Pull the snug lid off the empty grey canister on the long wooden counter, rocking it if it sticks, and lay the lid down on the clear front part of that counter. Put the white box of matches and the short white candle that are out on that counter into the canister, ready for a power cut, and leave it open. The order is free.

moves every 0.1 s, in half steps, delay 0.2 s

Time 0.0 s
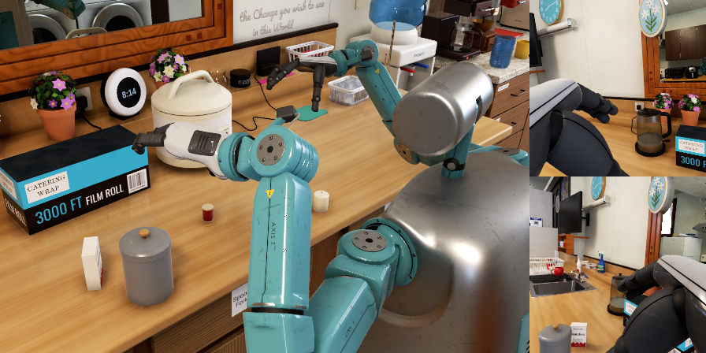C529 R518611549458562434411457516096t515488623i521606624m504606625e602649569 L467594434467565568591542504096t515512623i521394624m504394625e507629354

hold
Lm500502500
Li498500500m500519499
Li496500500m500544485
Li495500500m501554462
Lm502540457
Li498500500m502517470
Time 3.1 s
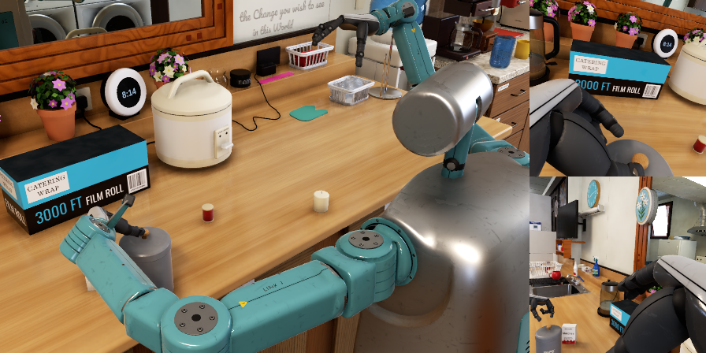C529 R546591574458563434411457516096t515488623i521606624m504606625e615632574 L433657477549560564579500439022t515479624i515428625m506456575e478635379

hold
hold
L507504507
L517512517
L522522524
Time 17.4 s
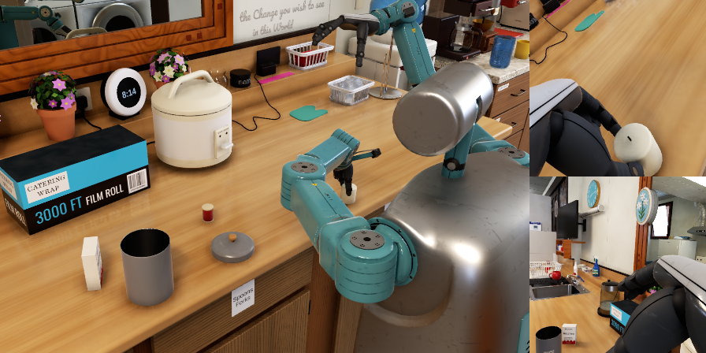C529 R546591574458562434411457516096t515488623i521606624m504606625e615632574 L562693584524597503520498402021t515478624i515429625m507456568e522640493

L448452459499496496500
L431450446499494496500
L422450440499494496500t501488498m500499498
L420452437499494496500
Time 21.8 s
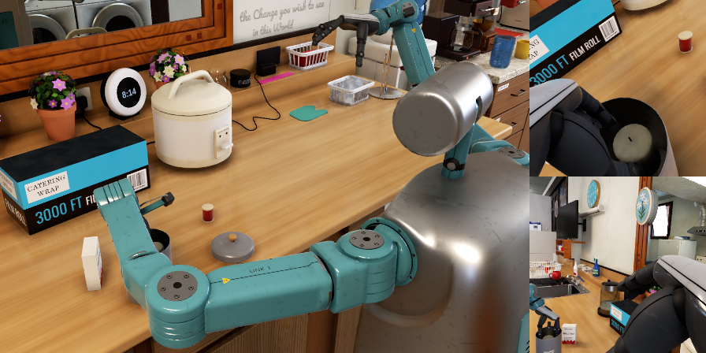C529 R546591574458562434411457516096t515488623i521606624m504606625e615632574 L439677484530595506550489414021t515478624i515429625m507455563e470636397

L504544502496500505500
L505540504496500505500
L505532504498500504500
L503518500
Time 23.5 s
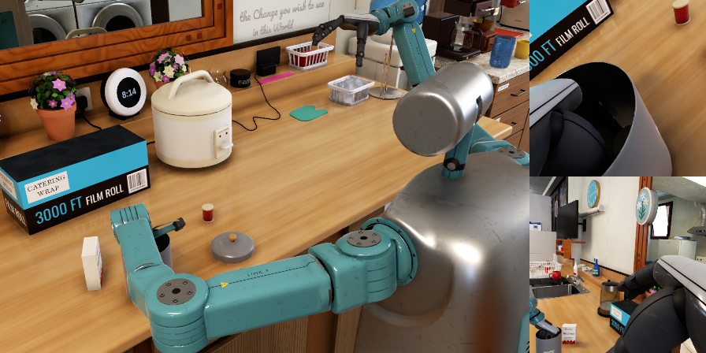C529 R546591574458562434411457516096t515488623i521606624m504606625e615632574 L440692485525597502550489414025t514481625i515426625m507455563e470640397

L492470496
L492460496502500499500i500501500m500501502
L492448496505500494500m500501503
L492438496508500487500m500501505
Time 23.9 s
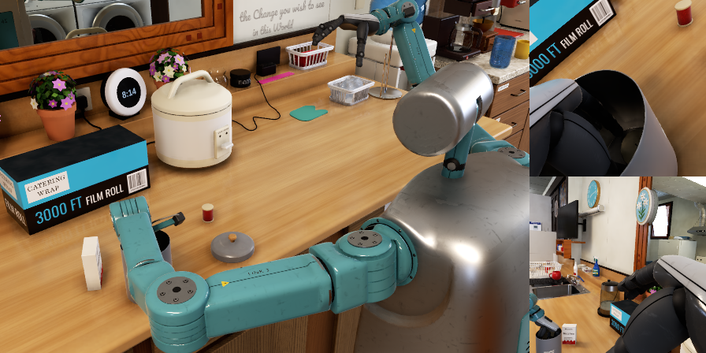C529 R546591574458562434411457516096t515488623i521606624m504606625e615632574 L439687484523597501550489414024t514480625i515427625m507455563e470639397

L490434497509500486500m500500505
L489436495511500485500t501500500i501499500m500500506
L488436494511500482500m500500505
L487438492513500481500i500499500e497482507
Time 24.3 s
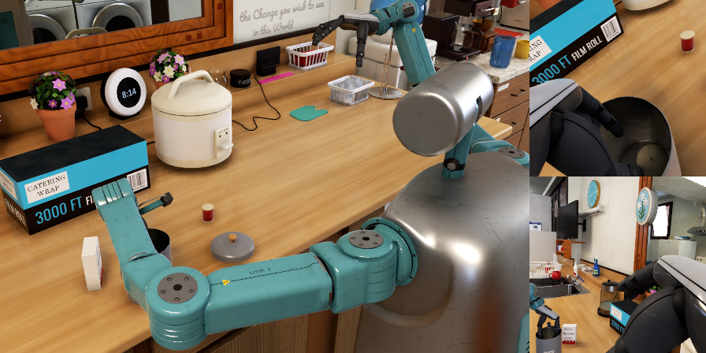C529 R546591574458562434411457516096t515488623i521606624m504606625e615632574 L438676484530595506550490414023t514480625i515427625m507456568e470637397

L489452495511500485500m500500502e499488506
L492468496507500490500e499496506
L496486498e497498507
Le502498499
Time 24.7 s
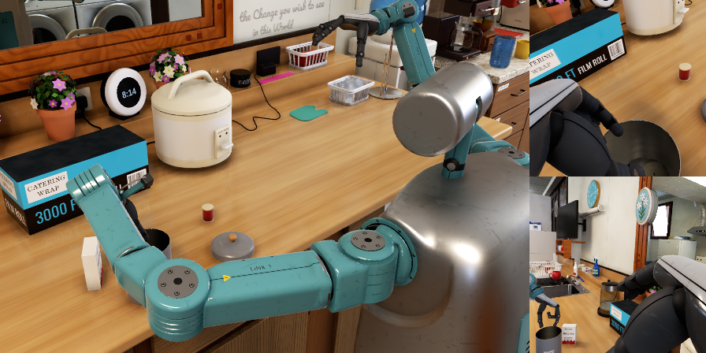C529 R546591574458562434411457516096t515488623i521606624m504606625e615632574 L436663483541590515549492413024t515480625i515426625m507456573e469634398

hold
Lm499500501
L498500501500498500500t500501500i500499500
L494502502500494500500
L490502503500488500500
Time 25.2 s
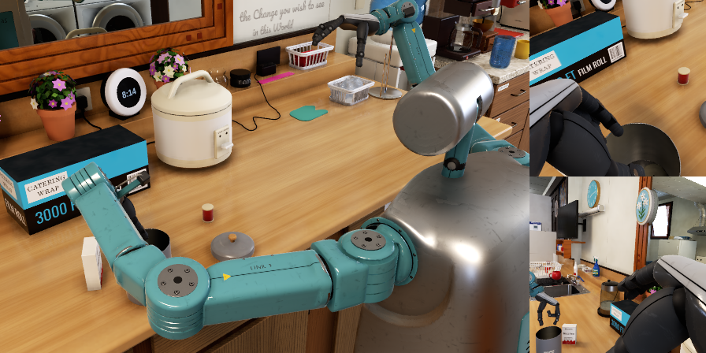C529 R546591574458562434411457516096t515488623i521606624m504606625e615632574 L436661483543589516548492413024t515480625i515426625m506457574e469634399

L482504503501478502500
L476506505503470500500
L472506506503466500500
L472506506502464503500
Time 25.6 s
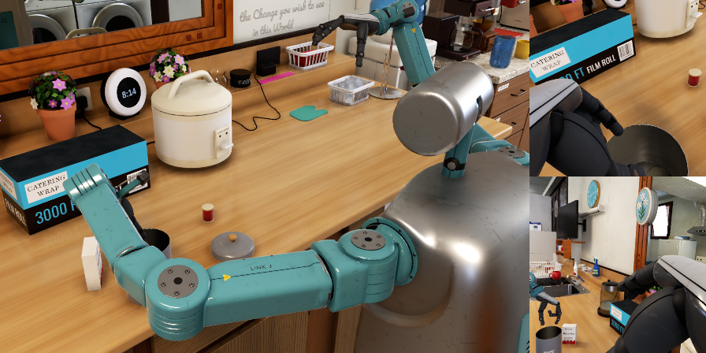C529 R546591574458562434411457516096t515488623i521606624m504606625e615632574 L433661483541589520557493418025t515481625i515425625m506457574e469634398

L472506506502464503500
L471506508504464502500
L470508507504464502500
L470508507501464502500
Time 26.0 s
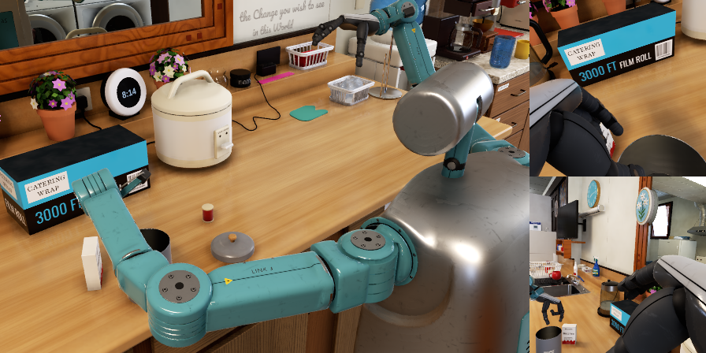C529 R546591574458562434411457516096t515488623i521606624m504606625e615632574 L427663485533589532576495435025t515481625i515425625m506457574e470634396

L471506508501464502500
L473506510504464502500
L471506508504462502500
L471508508501462502500
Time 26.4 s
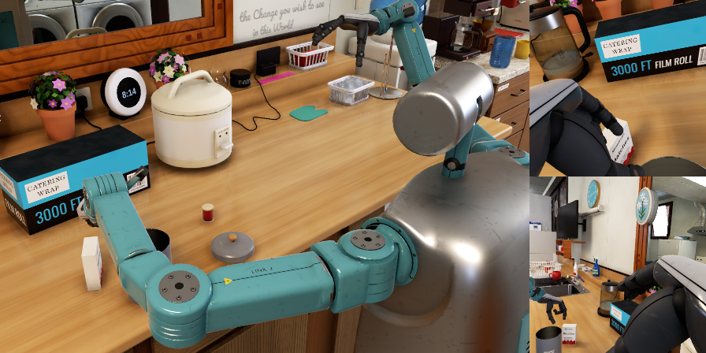C529 R546591574458562434411457516096t515488623i521606624m504606625e615631574 L420664487523588541590497457025t515481625i515425625m506457574e470634396

L470508510501464502500
L465510510502464503500e494494522
L467510509502464503500
L470510510502464503500
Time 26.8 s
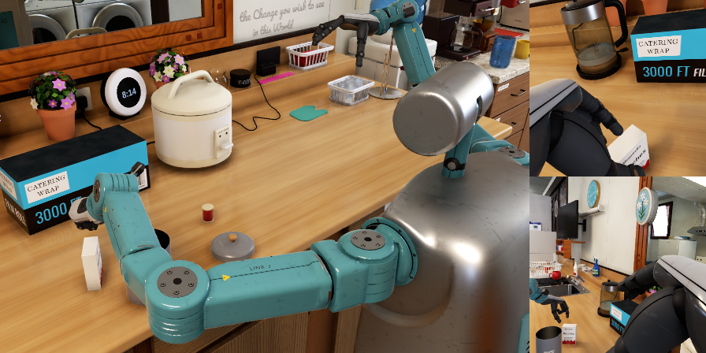C529 R546591574458562434411457516096t515488623i521606624m504606625e615631574 L414665489511588546598498480025t515481625i515425625m506457574e469635399

L479512508503464500500
L484512505503468500500
L488514504501478502500
L492518503500488500500
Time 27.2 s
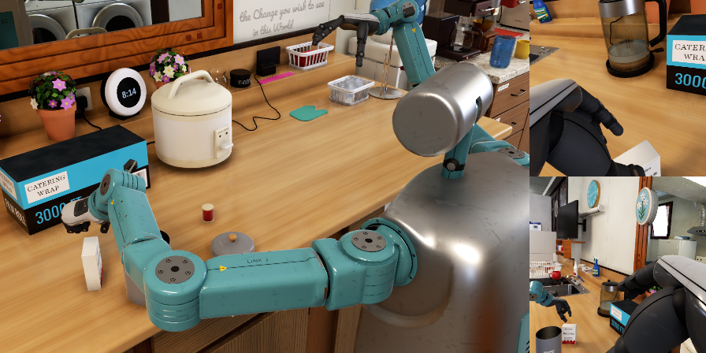C529 R546591574458562434411457516096t515488623i521606624m504606625e615632574 L407668491497587549600500506025t515481625i515425625m506457574e468635404

hold
hold
L500500500
hold
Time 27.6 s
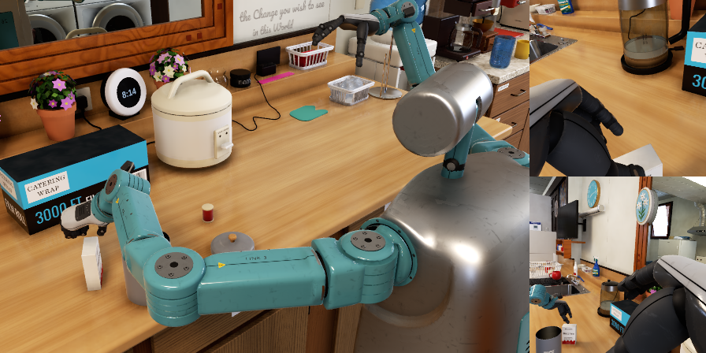C529 R546591574458562434411457516096t515488623i521606624m504606625e615632574 L404671491490587549598500521025t515481625i515425625m506457574e467636407

L500504500
L499514508
L499524516
L500534517
L499538513
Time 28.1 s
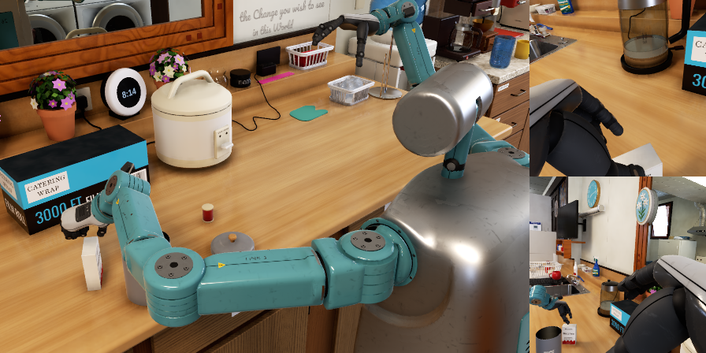C529 R546591574458562434411457516096t515488623i521606624m504606625e615632574 L404671491490587549598500520025t515481625i515425625m506457574e467636408

L499534506
L501528502
L500516500
hold
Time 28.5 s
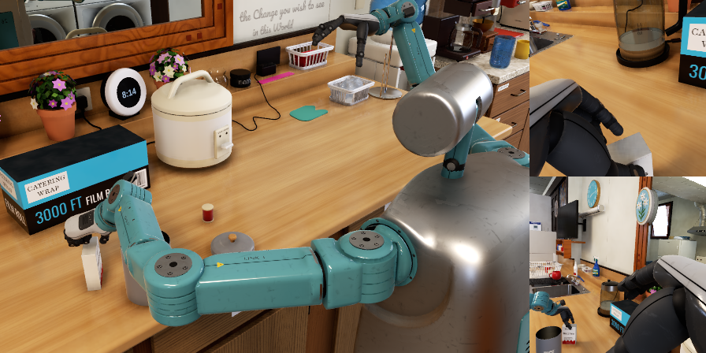C529 R546591574458562434411457516096t515488623i521606624m504606625e615632574 L404679494490587549598500520025t515481625i515425625m506457574e467639410

L500502500
hold
Lt500496500i500503500
Lt500490500i500508500
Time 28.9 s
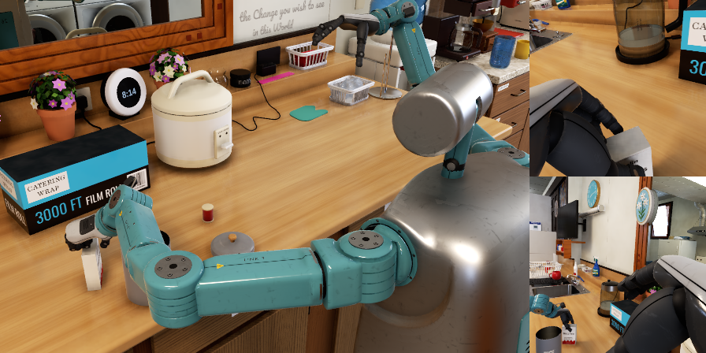C529 R546591574458562434411457516096t515488623i521606624m504606625e615632574 L404682494490587549598500520025t515481625i515425625m506457574e467639410

Lt500488500i500512500
Lt500497499i500502499
Lt501493498i501506498m500500499
Lt501487496i502512497m501500497
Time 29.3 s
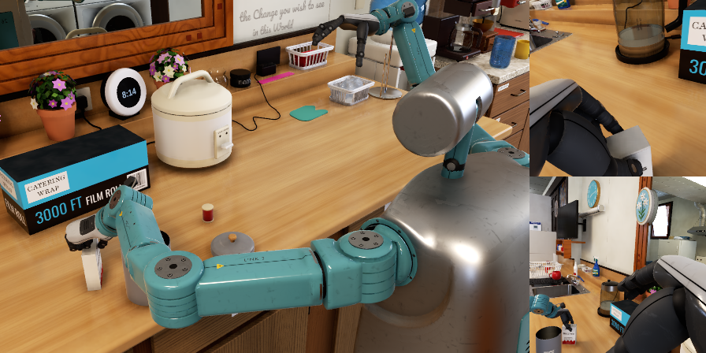C529 R546591574458562434411457516096t515488623i521606624m504606625e615632574 L404682494490587549598500520014t515474625i515431626m506457574e467639410

Lt502484496i502515497
Lm500500497
L500496500i501515496m500500497
L500482500t501485496m500500497
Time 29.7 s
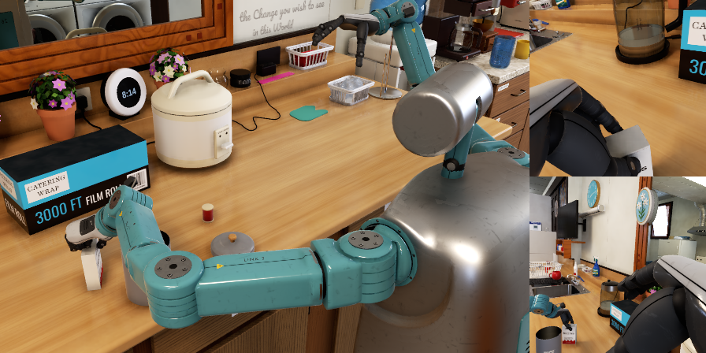C529 R546591574458562434411457516096t515488623i521606624m504606625e615632574 L404682494490587549598500520012t515472624i516433625m507456572e467639410

L502462499m500500497
L508440497
L516420495m500500497e502468489
L524404495
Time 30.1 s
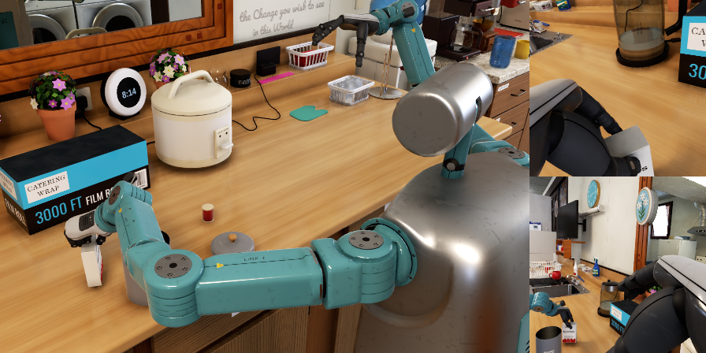C529 R546591574458562434411457516096t515488623i521606624m504606625e615632574 L404678494490587549598500520012t515472624i515433625m507456568e467638410

L527398493500498500500m500500497
L535398490
L543404488500498500500
L561420483i503515496m500499499
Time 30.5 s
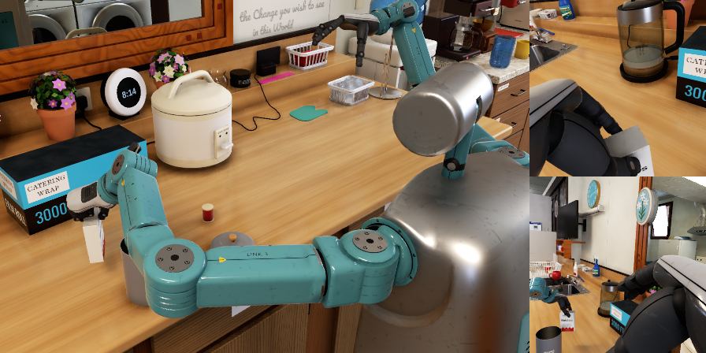C529 R546591574458562434411457516096t515488623i521606624m504606625e615632574 L408661494490586549598500521012t515472624i515433625m507456565e467632408

L581442478499498498500
L588472475e508484470
L586498475
L563516481500498500500
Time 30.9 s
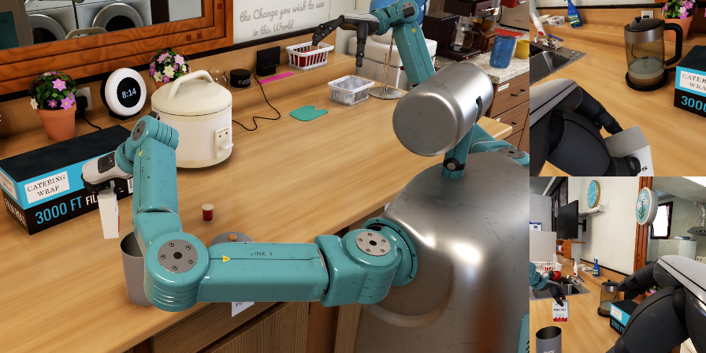C529 R546591574458562434411457516096t515488623i521606624m504606625e615632574 L422641490489586549597500523013t515472624i516433625m507456563e468627405

L537522490
L516516498499500498500
hold
L502500499
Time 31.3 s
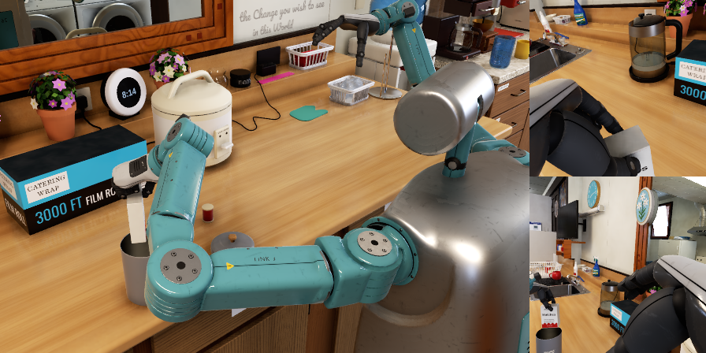C529 R546591574458562434411457516096t515488623i521606624m504606625e615631574 L435642486487586549597501524013t515472624i516433625m507455563e469627399

hold
L500504500
L499518498
L499538498498500501500
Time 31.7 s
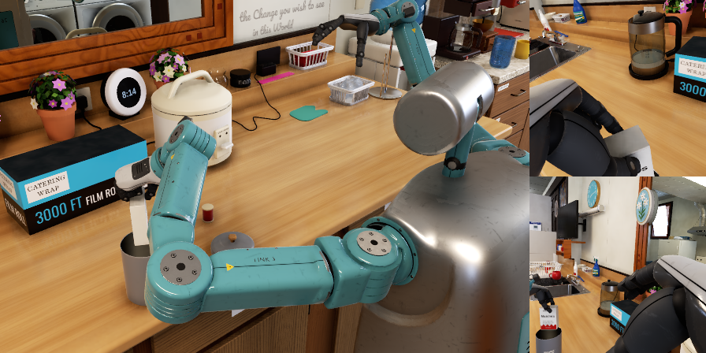C529 R546591574458562434411457516096t515488623i521606624m504606625e615631574 L436643486488587549597500524013t515472624i516433625m507455563e469627399

L499558498497500507500
L499570498498500514500
L500572500498500514500
L500566500498500511500
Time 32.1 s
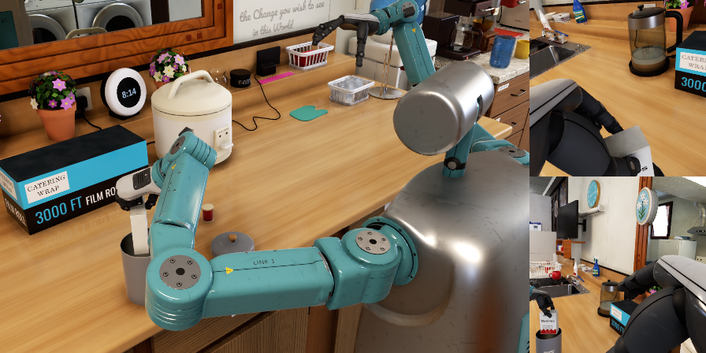C529 R546591574458562434411457516096t515488623i521606624m504606625e615631574 L436651486486587548597502524013t515472624i516433625m507455563e470629398

L500558500
L500552500
L499552498
L499550498
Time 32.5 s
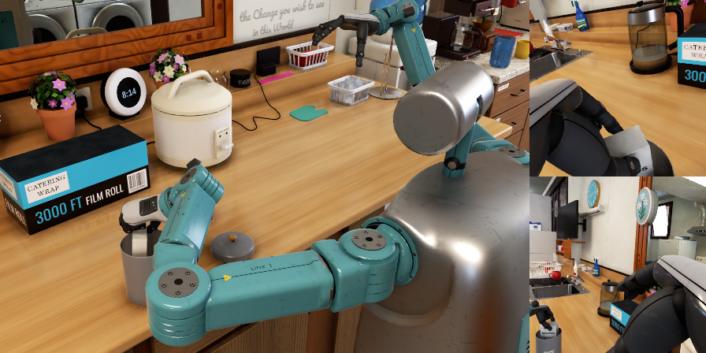C529 R546591574458562434411457516096t515488623i521606624m504606625e615631574 L435665486479586547597510524013t515472624i516433625m507455563e470634396

L500544500
L500536500e498500501
L500520500t503485496e499498498
L500506500
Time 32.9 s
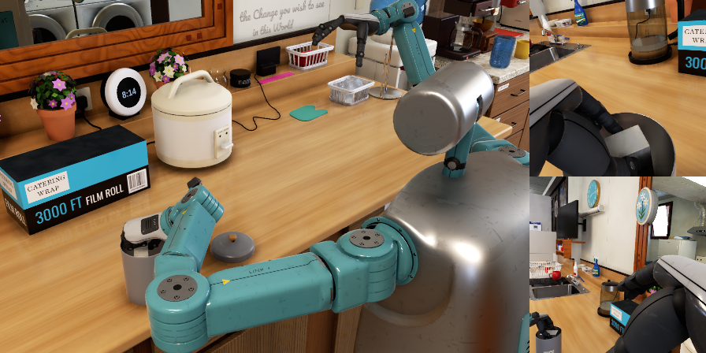C529 R546591574458562434411457516096t515488623i521606624m504606625e615631574 L435675485480586547597510524013t515472624i516433625m507455563e470637396

hold
hold
hold
Lt501489497i501511497
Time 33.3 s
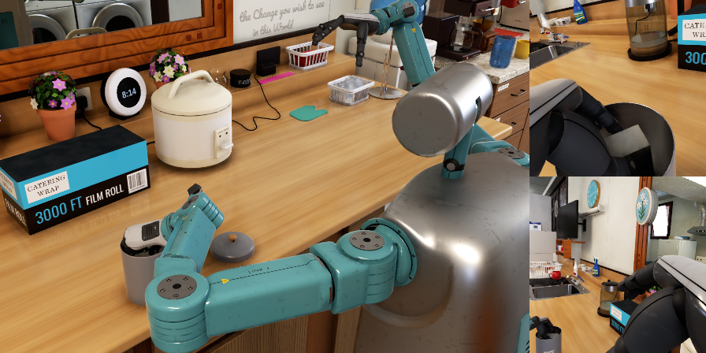C529 R546591574458562434411457516096t515488623i521606624m504606625e615632574 L435678485479586547597510523013t516472624i516433625m507455563e470637396

Lt500496499i500504499
Lt500501500i500499500
Lt500501500i500499500
Lt500502500i500499500
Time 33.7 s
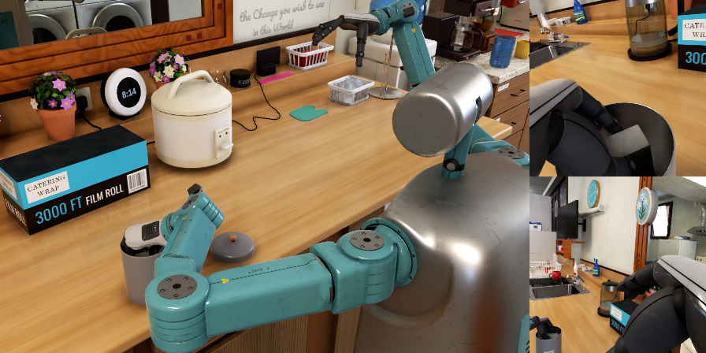C529 R546591574458562434411457516096t515488623i521606624m504606625e615632574 L435678486479586547597510523014t516473624i515432625m507455563e470637396

Lt500502500i500498500
Lt501503500i501497500
Lt500503500m500500501
Li500499500m500500502
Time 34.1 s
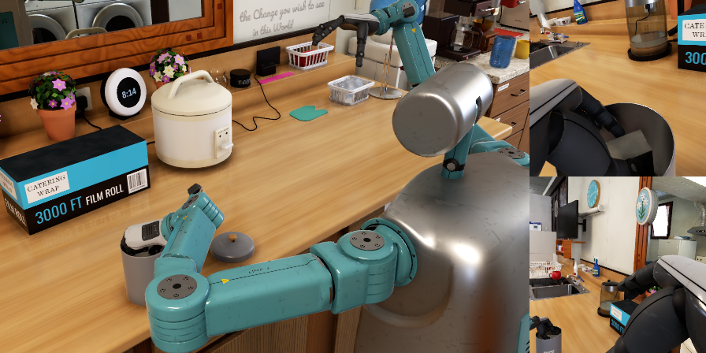C529 R546591574458562434411457516096t515488623i521606624m504606625e615632574 L435678486480586547597510523018t515475624i516430626m507455563e470637396

hold
L499498498
L501484494
L503466490
L506440488m500501501
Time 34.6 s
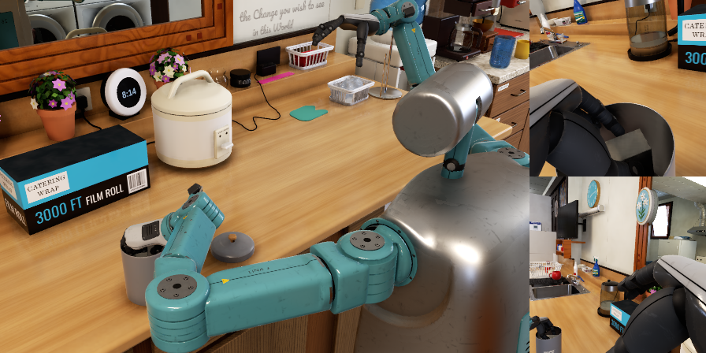C529 R546591574458562434411457516096t515488623i521606624m504606625e615632574 L435678485480586547597510523021t516478624i516428626m507455565e470637396

L509420486m500501505
L525412480m500500506
L542414472m500500506
L549420469i499500500m500500504
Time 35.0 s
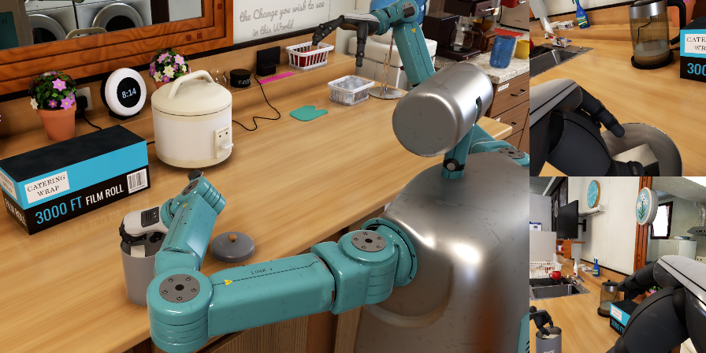C529 R546591574458562434411457516096t515488623i521606624m504606625e615632574 L436666483479586547597510524020t516478624i516428626m507456567e471634393

L548430470
L535450477m500500502
L524468485
L513484493
